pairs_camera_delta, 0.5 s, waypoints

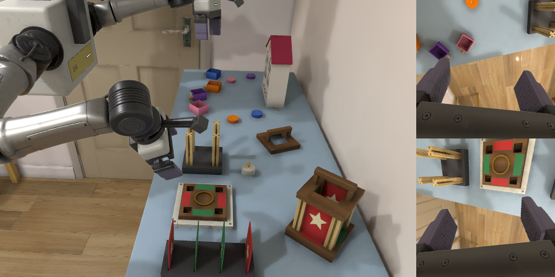R -83 30 695, 29 47 83, 16 83 -53, 94. L 2 -343 1047, 4 90 43, -40 41 -82, 94. Base. Camera 617, 1 -83 -55

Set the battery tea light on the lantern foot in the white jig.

R: position x=+104 y=-49 z=+61 rotation rx=-6.1 ry=-13.1 rz=-26.8 | L: position x=+0 y=+0 z=+0 | base forward=+0 left=+0 turn_left=+0.0
